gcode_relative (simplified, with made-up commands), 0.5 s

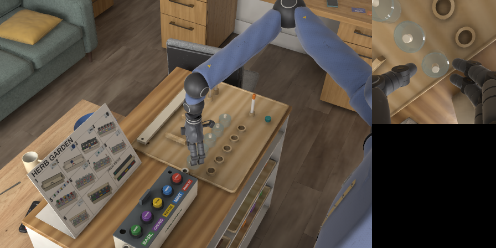R 741 -164 72, 0 0 -100, -72 69 0, 60, tips 0 -42 177, 15 41 178, -15 41 178. Base. Camera 131 930 1407, 37 -63 -68, -86 -51 0

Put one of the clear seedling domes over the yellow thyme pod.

G91 G1 X-0.6 Y0.5 Z-24.8 A0.0 B0.0 C0.0 S33.1
M100 (thumb) 0.0 7.9 0.1
M100 (index) 0.0 -10.5 0.0
M100 (middle) 0.0 -9.7 0.1
